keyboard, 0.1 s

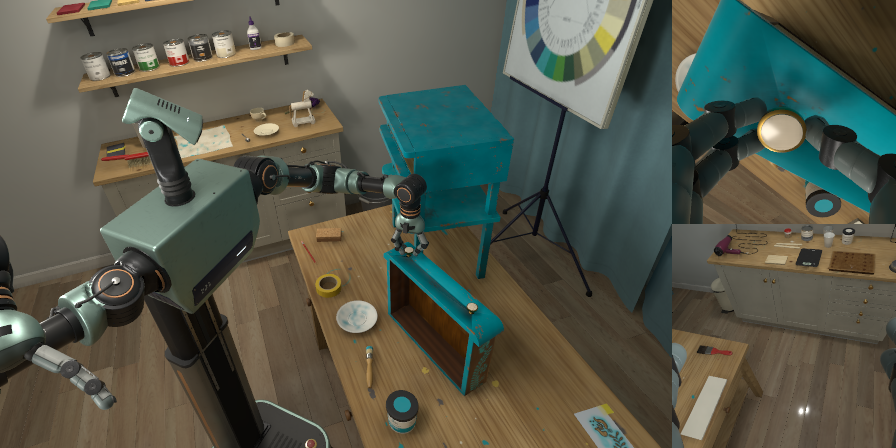R -371 463 248, 50 50 -71, -83 4 -56, 126, tips 0 -75 146, 12 74 147, -12 74 147. L 148 988 1086, 0 100 0, 88 0 -47, 22, tips 0 21 145, 12 -19 146, -12 -19 146. Camera 1324, -5 62 78, 100 9 0

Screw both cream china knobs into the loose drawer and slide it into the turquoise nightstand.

L> x15 thumb 0 2 1 index 0 -1 0 middle 0 -1 1
